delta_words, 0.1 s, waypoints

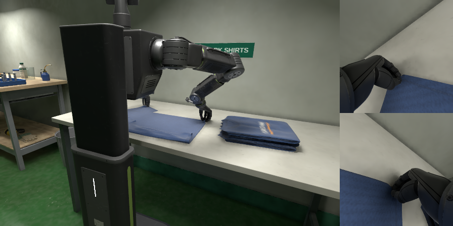R 222 396 1134, -2 100 -2, 78 3 62, 0, tips 13 37 102, 18 49 105, 3 48 104, -11 45 102, -23 47 92. L -175 396 1460, -1 100 -3, -11 -3 -99, 0, tips 13 -37 102, 17 -48 105, 3 -49 105, -10 -46 102, -24 -48 92. Base. Camera 408, 0 30 96, 100 -1 0

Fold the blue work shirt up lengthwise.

R up 8 near 2 tipaway 1 ccw 2 open 1t500505498i499495498m500499500r500499500l500500500 L up 25 near 5 tipnear 1 cw 5t501494498i500505499m500502499r500502500l501501500 B500500500
